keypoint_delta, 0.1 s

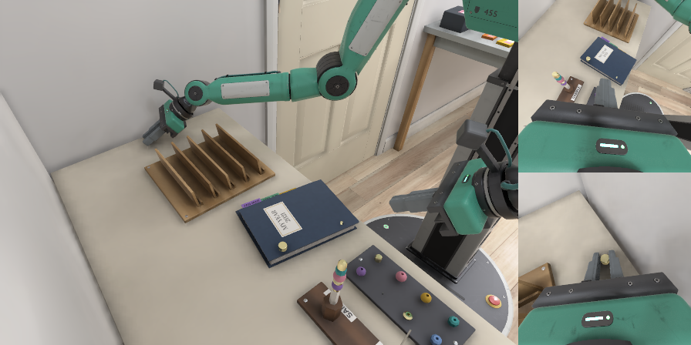R -339 600 816, -79 58 -21, -26 0 97, 17. L 208 396 360, -58 67 47, 63 0 77, 0. Base. Camera 617, -1 67 74, 100 2 0

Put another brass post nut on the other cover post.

R500470501502501499502501489 L500500500503500504497500497 B500500500
